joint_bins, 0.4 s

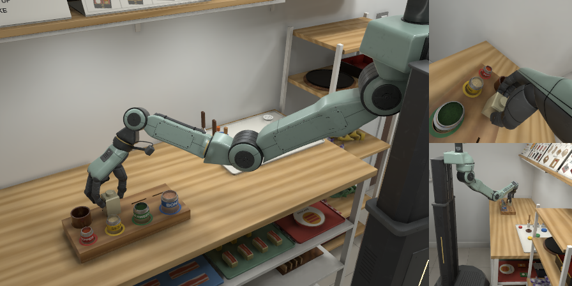R joints -54 49 57 26 -81 -45, 432 657 98, -1 -1 -100, -18 98 -1, 43, tips 19 24 149, 31 86 150, 8 86 150, -13 52 68. Torso joints 638. Base. Camera -670 796 928, 79 -35 -51, -40 -92 2

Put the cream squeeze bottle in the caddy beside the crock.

128 128 128 128 128 128 122 128 123 128 128 133 128 128 134 128 128 127 134 128 128 128 128
